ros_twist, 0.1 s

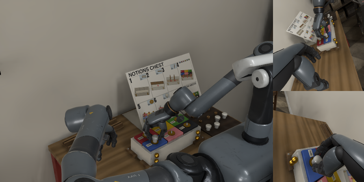R 494 0 118, 0 -1 -100, 68 73 -1, 21, tips 16 27 123, 25 65 125, 6 65 125, -13 42 57. L 439 259 209, 1 0 -100, -52 85 0, 66, tips 17 -6 124, 27 -88 125, 6 -88 125, -13 -40 67. Base. Camera -333 623 936, 73 -47 -50, -54 -84 0

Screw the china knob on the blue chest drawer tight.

right_twist: {linear: {x: 0.001, y: 0.006, z: 0.000}, angular: {x: -0.01, y: 0.02, z: -1.90}}
right_gripper: {position: 0.007}
right_thumb: {thumb_x: 0.000, thumb_y: 0.000, thumb_z: 0.000}
right_index: {index_x: 0.000, index_y: 0.000, index_z: 0.000}
right_middle: {middle_x: 0.000, middle_y: 0.000, middle_z: 0.000}
right_ring: {ring_x: 0.000, ring_y: 0.000, ring_z: 0.000}
left_twist: {linear: {x: 0.000, y: 0.000, z: 0.000}, angular: {x: 0.00, y: 0.00, z: 0.00}}
left_gripper: {position: 0.066}
left_thumb: {thumb_x: 0.000, thumb_y: 0.000, thumb_z: 0.000}
left_index: {index_x: 0.000, index_y: 0.000, index_z: 0.000}
left_middle: {middle_x: 0.000, middle_y: 0.000, middle_z: 0.000}
left_ring: {ring_x: 0.000, ring_y: 0.000, ring_z: 0.000}
cmd_vel: {linear: {x: 0.000, y: 0.000}, angular: {z: 0.00}}
